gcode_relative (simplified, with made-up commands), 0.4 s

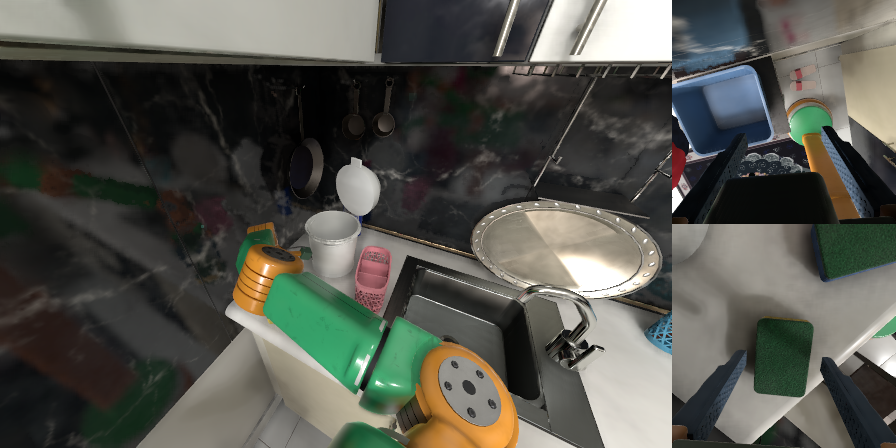R 453 -296 57, -2 -8 -100, -74 67 -3, 80. L 420 182 300, 0 0 -100, 0 -100 0, 80. Camera 112 -71 575, 49 -66 -57, -80 -60 0

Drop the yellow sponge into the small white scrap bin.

T1 G91 G1 X-0.6 Y-1.8 Z-32.7 A0.2 B0.0 C0.1 S80.0
